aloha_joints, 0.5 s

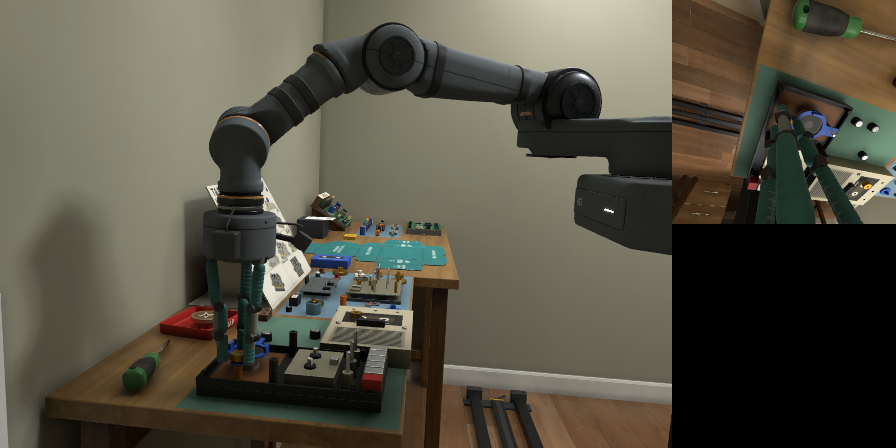R joints 33 -57 73 56 -16 59 -54, 641 112 63, 1 0 -100, 88 -47 1, 28. Torso joints 852. Base. Camera 399 845 350, 14 -98 -13, -99 -15 3
[0.581, -0.994, 1.278, 0.977, -0.273, 1.025, -0.939, 0.22, 0.852, 0.000, 0.000, 0.000]

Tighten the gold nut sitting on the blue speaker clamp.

[0.552, -0.961, 1.257, 1.011, -0.276, 1.015, -2.079, 0.22, 0.849, 0.000, 0.000, 0.000]
